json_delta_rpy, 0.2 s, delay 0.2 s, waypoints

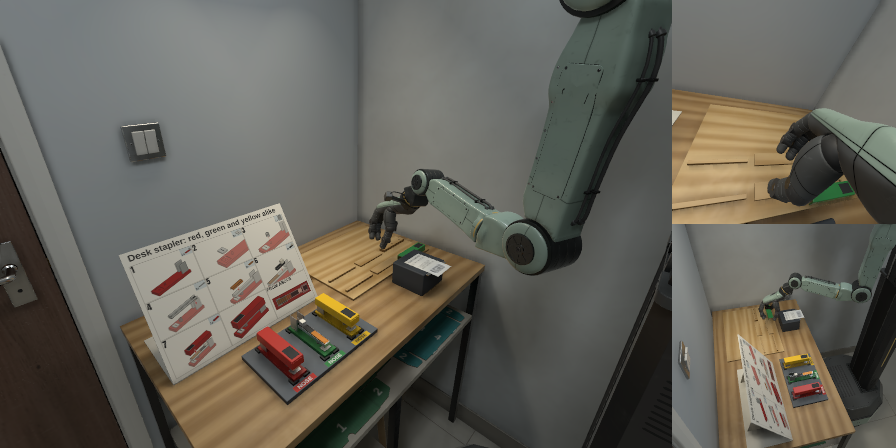R 563 -133 902, 14 22 -96, 88 -48 2, 42, tips 20 25 149, 31 87 150, 8 87 150, -13 49 79. Base. Camera -30 630 1383, 66 -63 -41, -70 -71 -2

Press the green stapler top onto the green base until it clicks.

{"arm": {"position": {"x": 6.9, "y": -37.6, "z": -7.7}, "rotation": {"roll": -1.6, "pitch": 0.7, "yaw": 8.7}, "thumb": {"thumb_x": -0.2, "thumb_y": 0.0, "thumb_z": 0.0}, "index": {"index_x": 0.0, "index_y": -0.4, "index_z": 0.0}, "middle": {"middle_x": 0.0, "middle_y": -0.1, "middle_z": 0.0}, "ring": {"ring_x": 0.0, "ring_y": 0.1, "ring_z": -1.1}}, "base": {"forward": 0.2, "left": 0.0, "turn_left": 0.0}}
